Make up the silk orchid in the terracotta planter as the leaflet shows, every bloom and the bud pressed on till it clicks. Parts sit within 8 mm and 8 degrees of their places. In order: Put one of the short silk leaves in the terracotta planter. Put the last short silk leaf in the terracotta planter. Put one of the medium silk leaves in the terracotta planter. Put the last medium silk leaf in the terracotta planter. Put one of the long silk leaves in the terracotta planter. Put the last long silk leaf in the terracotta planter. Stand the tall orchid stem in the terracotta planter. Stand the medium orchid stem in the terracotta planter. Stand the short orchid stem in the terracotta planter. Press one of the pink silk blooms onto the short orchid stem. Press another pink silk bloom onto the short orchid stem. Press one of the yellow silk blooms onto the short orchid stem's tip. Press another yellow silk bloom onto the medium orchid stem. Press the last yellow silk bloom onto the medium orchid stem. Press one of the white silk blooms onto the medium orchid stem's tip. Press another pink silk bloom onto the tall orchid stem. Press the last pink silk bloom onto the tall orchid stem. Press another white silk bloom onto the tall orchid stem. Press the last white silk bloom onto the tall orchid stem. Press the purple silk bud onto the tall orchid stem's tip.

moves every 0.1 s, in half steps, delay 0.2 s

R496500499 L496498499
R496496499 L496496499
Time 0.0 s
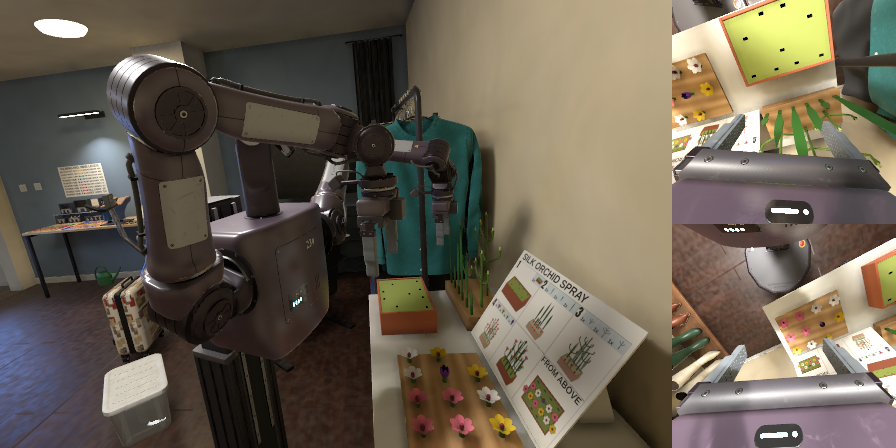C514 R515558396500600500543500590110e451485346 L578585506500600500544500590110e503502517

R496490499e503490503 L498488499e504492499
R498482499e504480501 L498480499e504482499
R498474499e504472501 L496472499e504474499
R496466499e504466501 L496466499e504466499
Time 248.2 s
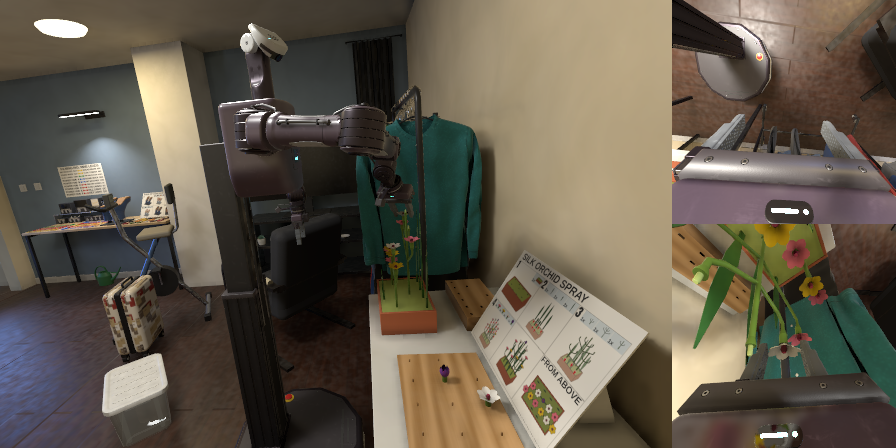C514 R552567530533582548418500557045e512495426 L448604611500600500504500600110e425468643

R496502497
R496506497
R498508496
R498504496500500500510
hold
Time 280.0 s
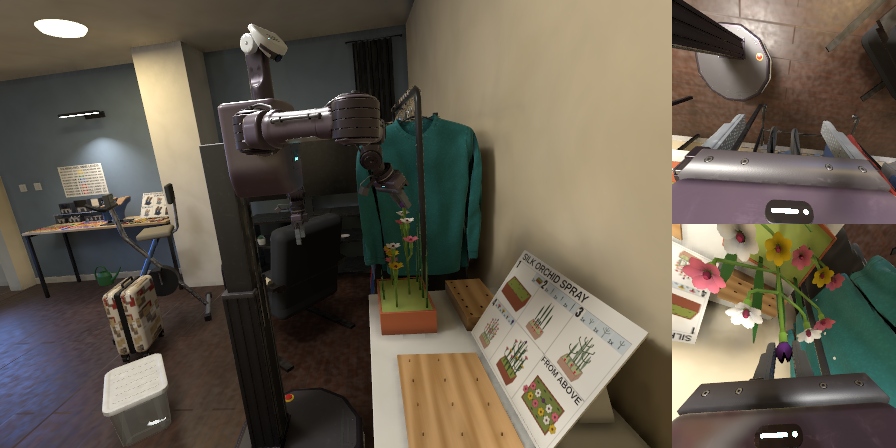C514 R551556516549581532448498585022e509489420 L447604611500600500504500600110e426468644

hold
hold
R498502496
R498506496
R498506496
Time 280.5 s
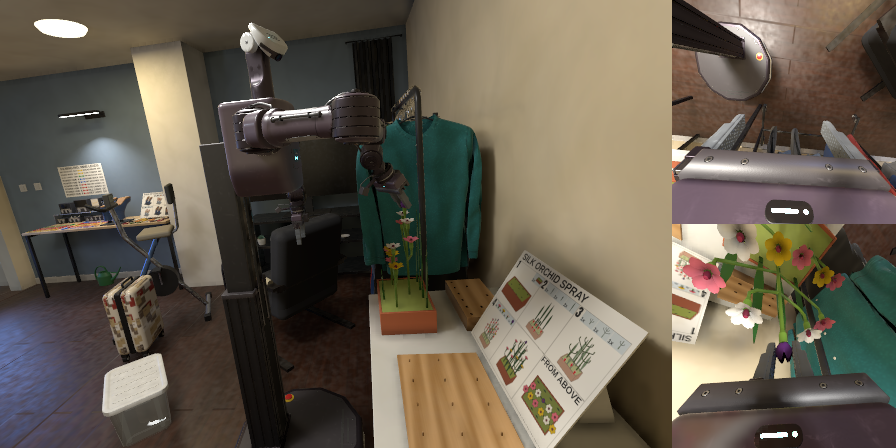C514 R551556516549581532448498585022e509489420 L448604611500600500504500600110e426468644

R498502496499500498518
R498500496
hold
hold
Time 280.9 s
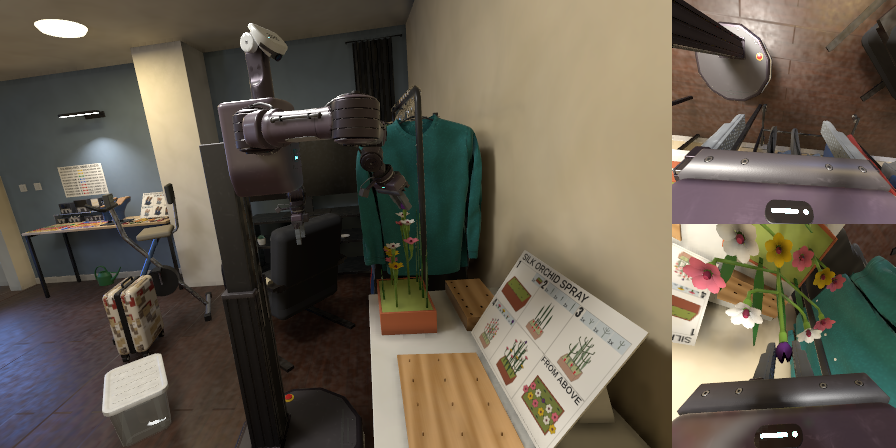C514 R551558516549581532448498585022e508490420 L447604611500600500504500600110e426468644

hold
R497498499500500500500
hold
hold
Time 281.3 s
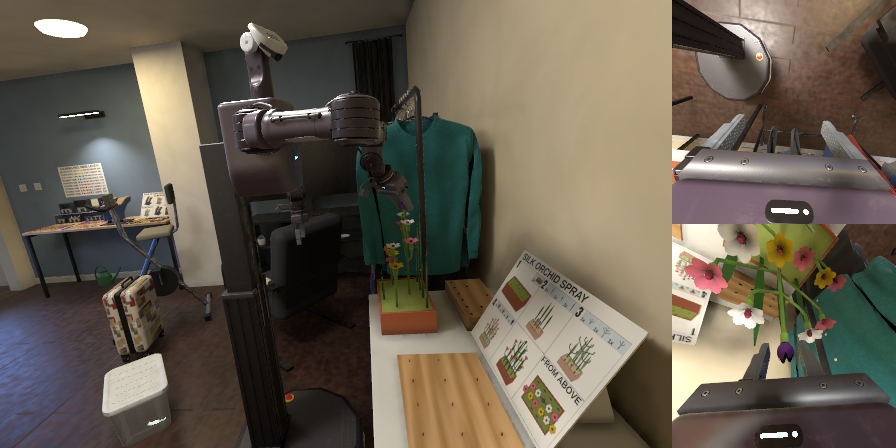C514 R551558516549581531448499585040e509490420 L447604611500600500504500600110e426468644

hold
hold
R488486490
R481472480500498500500
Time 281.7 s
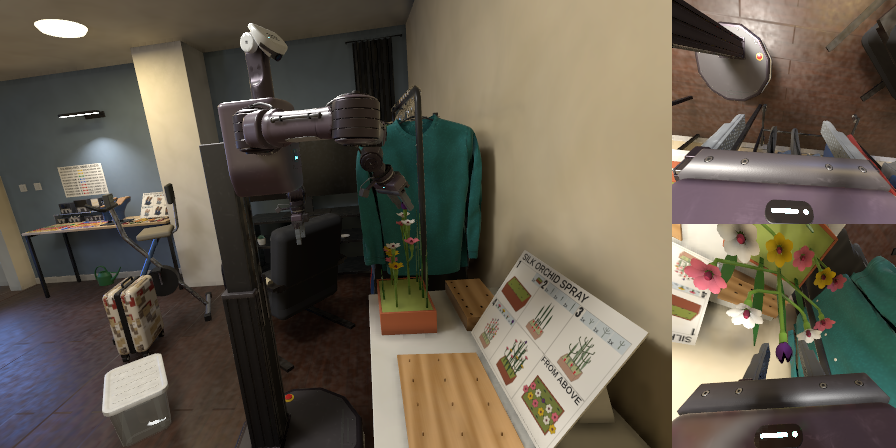C514 R551557516549581531448499585040e509490420 L447604611500600500504500600110e426468644

R475460461497494504500
R472456442496490506500
R477458425495488507500
R480468414493484508540
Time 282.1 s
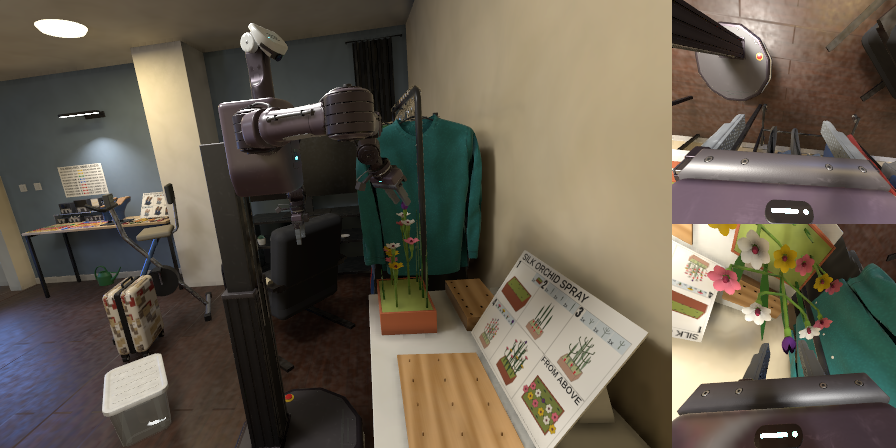C514 R546550508546583532444499583040e502486412 L448604611500600500504500600110e426468644

R489478412492480511500
R494484414491480509500
R496488424493484508500e447490468
R499494438493486508500
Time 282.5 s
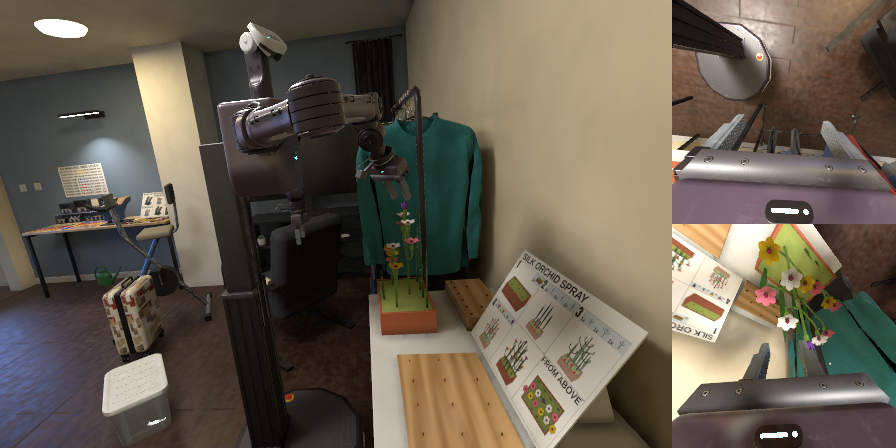C514 R544544487535588533432500574057e487484400 L447604611500600500504500600110e426468644

R499496456494490505500
R498498472496494502500
R499498485
hold
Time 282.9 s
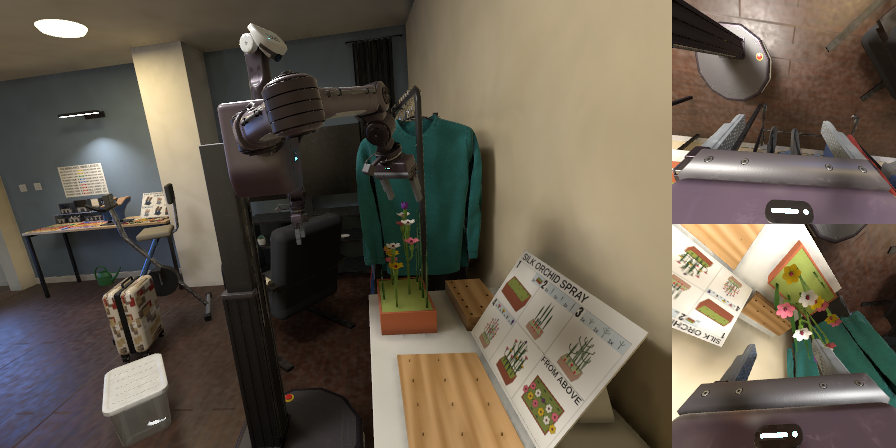C514 R544543478530590532427500569080e481483396 L447604611500600500504500600110e426468643

hold
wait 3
R496500502
hold
hold
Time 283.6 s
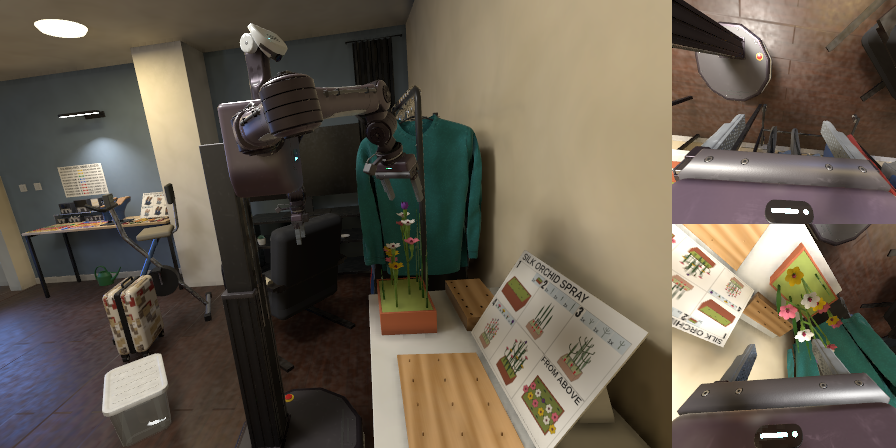C514 R544543478530590532428500569080e481483396 L447604611500600500504500600110e426468643

hold
hold
hold
hold
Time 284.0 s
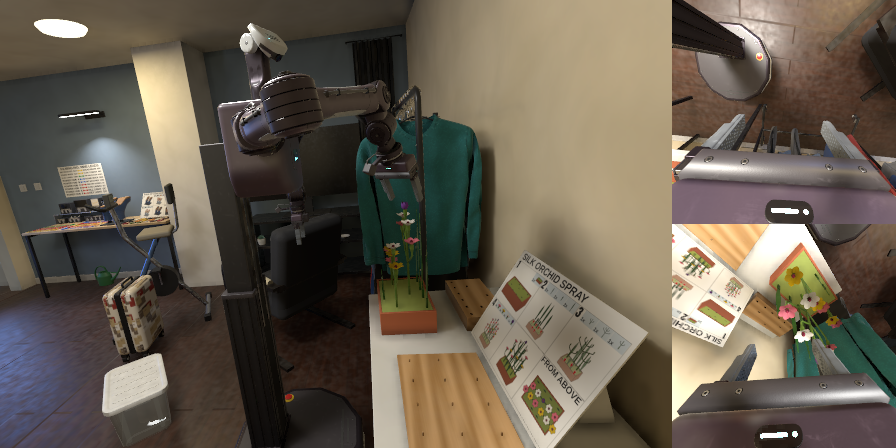C514 R544543479530590532428500569080e481483396 L447604611500600500504500600110e426468643

hold
hold
hold
hold
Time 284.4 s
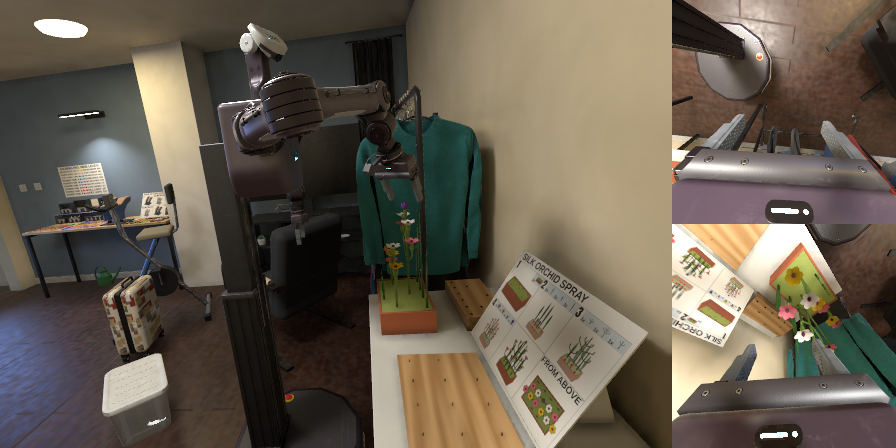C514 R544543479530590532428500569080e481483396 L447604611500600500504500600110e426468643

done
